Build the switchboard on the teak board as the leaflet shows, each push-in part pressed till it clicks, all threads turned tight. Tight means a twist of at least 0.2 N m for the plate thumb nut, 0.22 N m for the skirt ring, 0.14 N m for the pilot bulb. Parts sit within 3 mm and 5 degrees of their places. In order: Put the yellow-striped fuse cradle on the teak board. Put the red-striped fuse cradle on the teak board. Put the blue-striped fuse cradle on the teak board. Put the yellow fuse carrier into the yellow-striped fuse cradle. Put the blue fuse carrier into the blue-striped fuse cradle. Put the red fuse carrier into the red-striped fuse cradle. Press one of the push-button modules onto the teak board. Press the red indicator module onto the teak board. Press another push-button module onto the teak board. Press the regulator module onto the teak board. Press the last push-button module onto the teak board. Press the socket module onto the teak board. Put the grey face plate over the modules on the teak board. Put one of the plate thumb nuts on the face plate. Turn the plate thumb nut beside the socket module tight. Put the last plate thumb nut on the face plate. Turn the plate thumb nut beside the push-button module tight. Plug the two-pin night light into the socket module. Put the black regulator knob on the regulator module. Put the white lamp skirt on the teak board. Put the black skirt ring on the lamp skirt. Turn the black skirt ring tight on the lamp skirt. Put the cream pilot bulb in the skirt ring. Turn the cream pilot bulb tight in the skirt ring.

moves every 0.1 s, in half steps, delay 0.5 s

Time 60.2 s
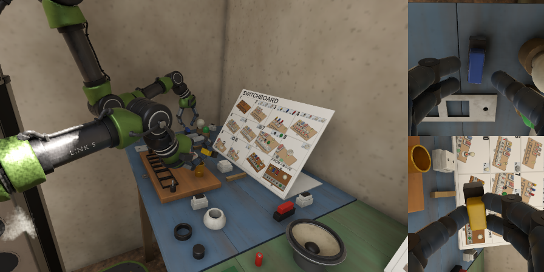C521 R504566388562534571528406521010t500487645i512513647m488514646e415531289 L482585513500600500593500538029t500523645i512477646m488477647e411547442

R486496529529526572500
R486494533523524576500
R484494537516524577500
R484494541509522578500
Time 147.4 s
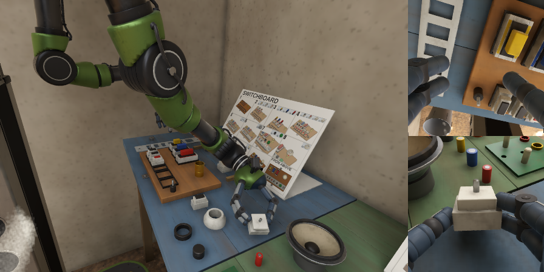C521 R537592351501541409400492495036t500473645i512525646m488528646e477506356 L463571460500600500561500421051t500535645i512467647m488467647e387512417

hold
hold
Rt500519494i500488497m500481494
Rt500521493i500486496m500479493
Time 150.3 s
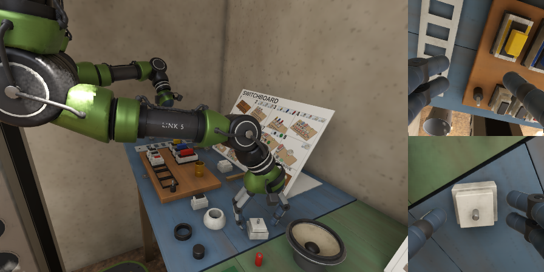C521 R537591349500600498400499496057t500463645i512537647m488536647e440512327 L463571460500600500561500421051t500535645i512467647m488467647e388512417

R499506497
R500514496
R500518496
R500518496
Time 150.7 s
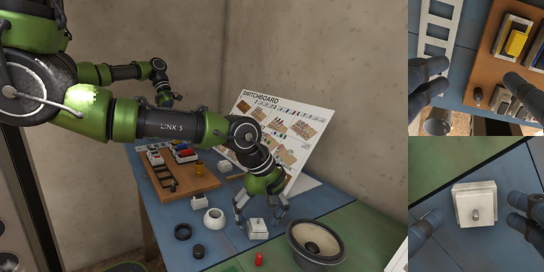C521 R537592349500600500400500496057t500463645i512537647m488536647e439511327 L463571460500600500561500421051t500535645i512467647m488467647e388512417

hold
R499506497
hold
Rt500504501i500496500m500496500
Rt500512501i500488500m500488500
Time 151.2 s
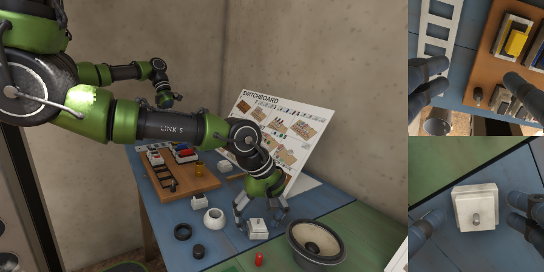C521 R537593348500600500400500496057t500463645i512537647m488536647e440512327 L463571460500600500561500421051t500535645i512467647m488467647e388512417

Ri500488500m500488500
Rt500504499i500497499m500497499
Rt500513495i500490497m500490497
Rt500524490i500482494m500482494
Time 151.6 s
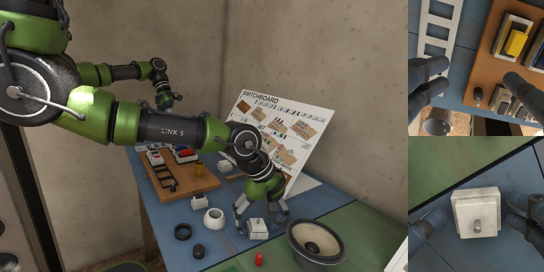C521 R537595348500600500400500496057t500463645i512537647m488536647e440512327 L463571460500600500561500421051t500535645i512467647m488467647e388512417

Rt500529488i500476493m500477493
Ri500476492m500476493
Rt500527489i500475492m500475492
hold
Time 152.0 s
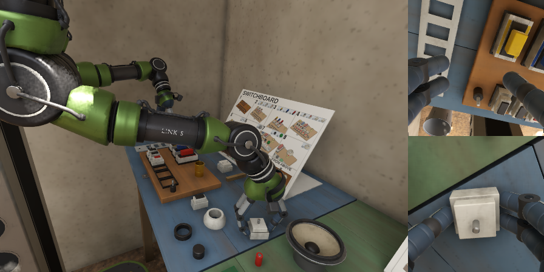C521 R537595348500600500400500496041t500470646i512529647m488529647e440512327 L463571460500600500561500421051t500535645i512467647m488467647e388512417

hold
R496482500
R492466503500498500500
R476448517500494500500
R455438534500492500500
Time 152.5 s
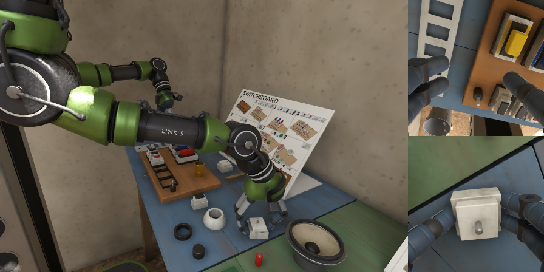C521 R537595348500600500400500496038t500474644i512528646m488528646e440512327 L463571460500600500561500421051t500535645i512467647m488467647e388512417

R428440556499488502500
R407448573499484502500
R394460584499480502500
R387468590501480503500
R385476591501478503500
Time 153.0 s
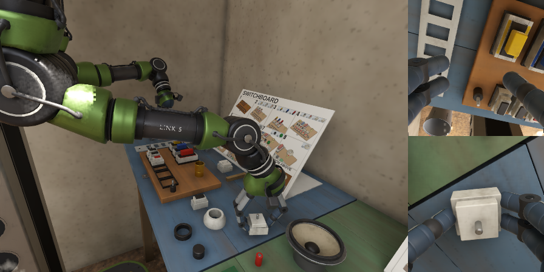C521 R536591349500600500400500495038t500474644i512528646m488528646e438511327 L463571460500600500561500421051t500535645i512467647m488467647e388512417

R384482593501478503500
R382486592501478503500
R382486592501480503500
R382488592501480503500
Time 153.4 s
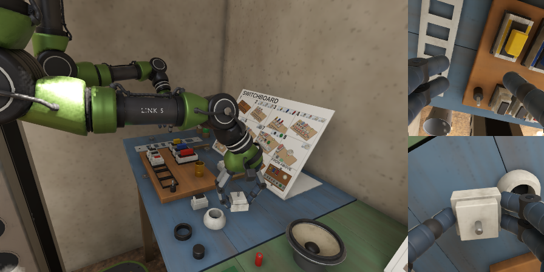C521 R524582359500600499401499487038t500474644i512528646m488528646e431509319 L463571460500600500561500421051t500535645i512467647m488467647e388512417

R383492594501480503500
R383498594501478503500
R384508593501478503500
R394520584501480503500
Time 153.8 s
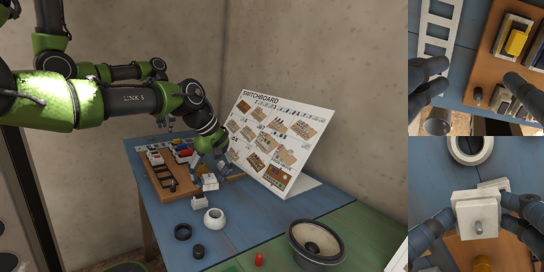C521 R506579374499600498403499475038t500474644i512528646m488528646e433507307 L463571460500600500561500421051t500535645i512467647m488467647e388512417

R410534570500484504500
R439544548
R465544527501494503500
R483532512
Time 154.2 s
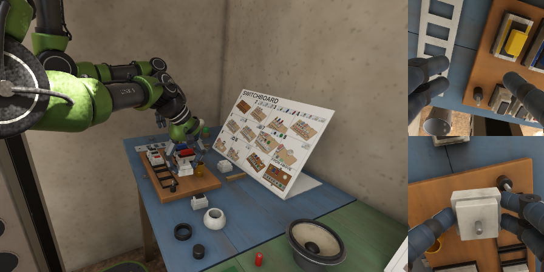C521 R487577389499600498407498464038t500474644i512528646m488528646e445508303 L463571460500600500561500421051t500535645i512467647m488467647e388512417

hold
hold
R498502499
hold
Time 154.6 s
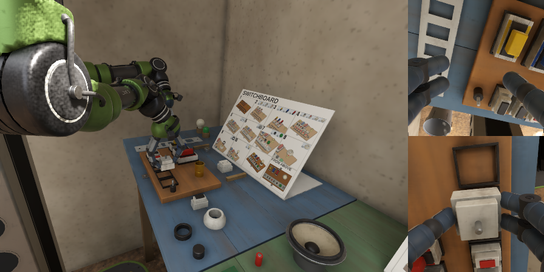C521 R473582401498600498410498456038t500474644i512528646m488528646e453510310 L463571460500600500561500421051t500535645i512467647m488467647e388512417

hold
hold
R500500500501500503500
R502502501t500526490i500475491
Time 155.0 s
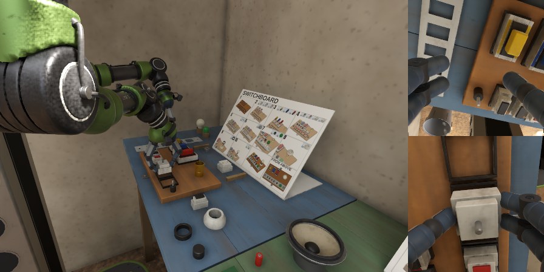C521 R471586403498600498411497454038t500474644i512528646m488528646e453511311 L463571460500600500561500421051t500535645i512467647m488467647e388512417

R502506501
R500508500
R498510499
R498512499
R498512499
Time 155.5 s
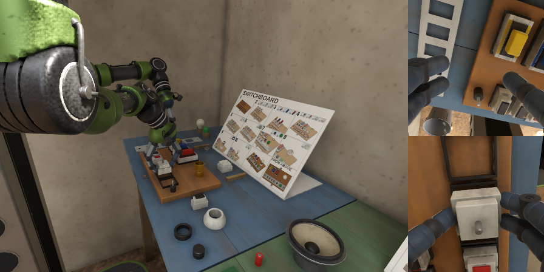C521 R471586403498600498411497454038t500474644i512528646m488528646e453511312 L463571460500600500561500421051t500535645i512467647m488467647e388512417

R498512499
R498512499
R499514497
R499516497
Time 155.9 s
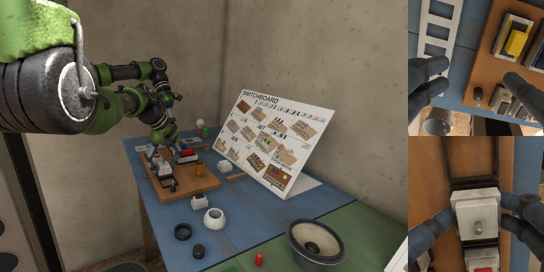C521 R471587403497600499411496455038t500473644i512528646m488528646e453511312 L463571460500600500561500421051t500535645i512467647m488467647e388512417

R499518497
R499522497
hold
R499518497
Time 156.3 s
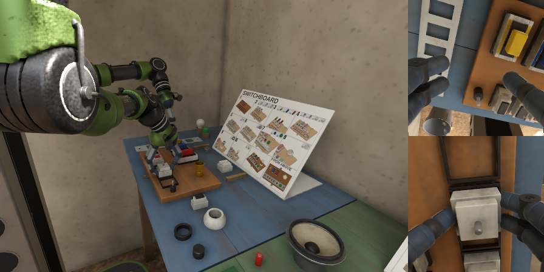C521 R471589403497600499411496454038t500474644i512528646m488528646e453511312 L463571460500600500561500421051t500535645i512467647m488467647e388512417

Rt500528489i500476493m500476493
hold
hold
R499508497
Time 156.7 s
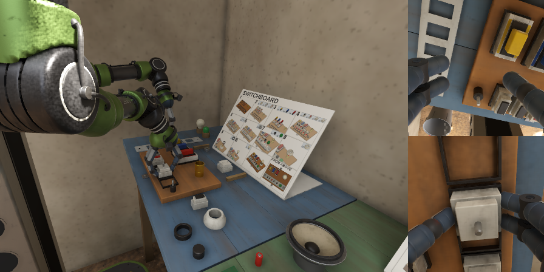C521 R471590403497600499411497454038t500473644i512528646m488528646e453511313 L463571460500600500561500421051t500535645i512467647m488467647e388512417

R499502497t500521492i500482495m500482495
R499500497t500507498i500493499m500494499
Rt500499500i500501500m500501500
Rt500498500i500502500m500502500
Rt500497500i500503500m500503500
Rt500497500i500503500m500503500
Rt500497500
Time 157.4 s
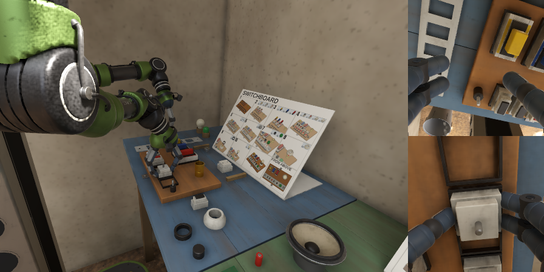C521 R471591403497600499411496454038t500474644i512528646m488528646e453511313 L463571460500600500561500421051t500535645i512467647m488467647e388512417

Ri500501500
R498496499t500497501i500501500
R498484499t500497501m500501500
R498470499i500501500
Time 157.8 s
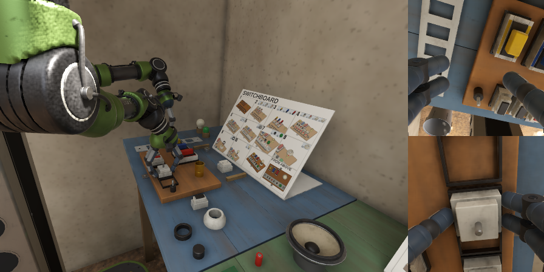C521 R471591403497600498411496454045t500470644i512532646m488532646e453511313 L463571460500600500561500421051t500535645i512467647m488467647e388512417

R498460499t500498501
R499452497
R503446495i500501501m500501501
R510438489500502500500t500498500i500503500m500503500
R532442467504504502500t500498500i500503500m500503500
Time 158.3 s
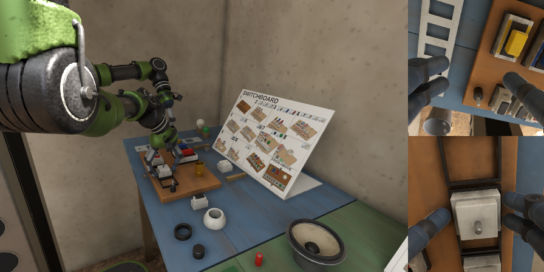C521 R471590403497600499411496454050t500466645i512533646m488533646e453511313 L463571460500600500561500421051t500535645i512467647m488467647e388512417

R556450440506506501500i500502500m500502500
R579470416508506502500
R591488400511508501500
R598506394511508501500
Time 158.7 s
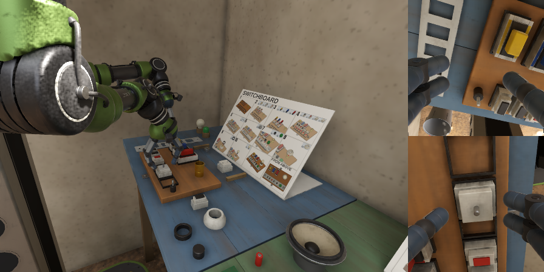C521 R471582403497600499411496454053t500465645i512534647m488534646e453511311 L463571460500600500561500421051t500535645i512467647m488467647e388512417

R597520396512510499500
R589532403512510499500
R579542416510508498500
R558546439
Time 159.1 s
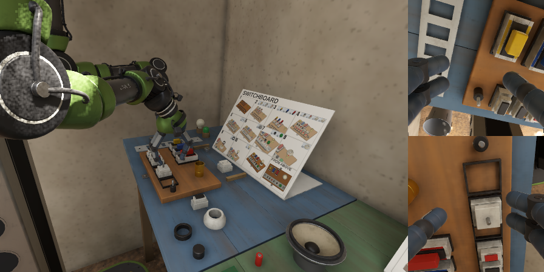C521 R480575394495600502410497457056t500463645i512536646m488536646e449508303 L463571460500600499561500421051t500535645i512467647m488467647e388512417

R537546460504504497500
R519532478
hold
hold
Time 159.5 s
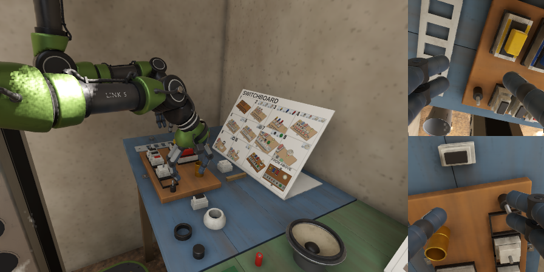C521 R495578378494599509408498461057t500463645i512536647m488536646e432504299 L463571460500600500561500421051t500535645i512467647m488467647e388512417

R500500500500500500500
R498500499
hold
hold
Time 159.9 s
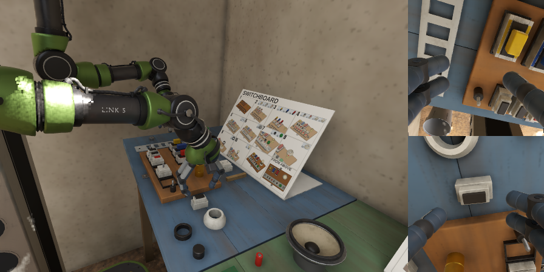C521 R501584371495599511407499463057t500463645i512536647m488536646e424504306 L463571460500600500561500421051t500535645i512467647m488467647e388512417

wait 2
R500512500500498500500
R499526502500496500500
R499538502
R498544499500496500500
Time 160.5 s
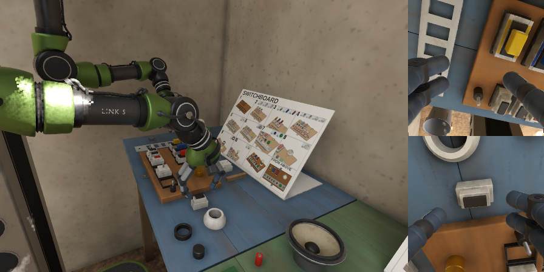C521 R502585371495599511407499463057t500463645i512536647m488536646e424504306 L463571460500600500561500421051t500535645i512467647m488467647e388512417

R498540499
R498534499
R498522499
hold
hold
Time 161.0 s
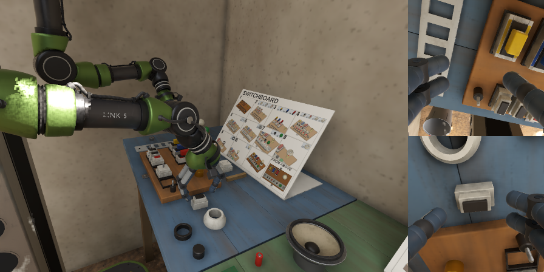C521 R502588371495599511408499462057t500463645i512536647m488536646e424505307 L463571460500600500561500421051t500535645i512467647m488467647e388512417

Rt500504500i500496500m500496500
Rt500512500i500488500m500488500
Rt500512500i500488500m500488500
Rt500503500i500497500m500497500
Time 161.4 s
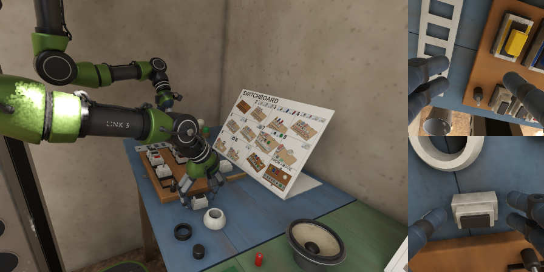C521 R501594371495599511408499461057t500463645i512536647m488536646e426505308 L463571460500600500561500421051t500535645i512467647m488467647e388512417

Rt500512496i500491498m500491498
Rt500524491i500482495m500482495
Rt500530487i500476492m500477492
Rm500476492
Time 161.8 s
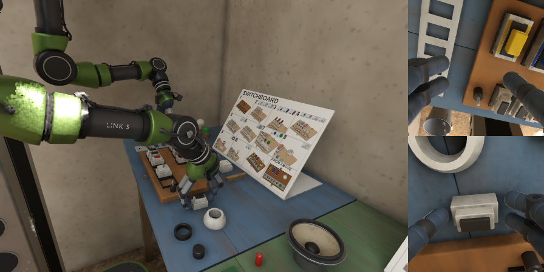C521 R501594371495599511408499461049t500467646i512533647m488533647e426506308 L463571460500600500561500421051t500535645i512467647m488467647e388512417

Ri500474491m500475491
hold
hold
R500486500
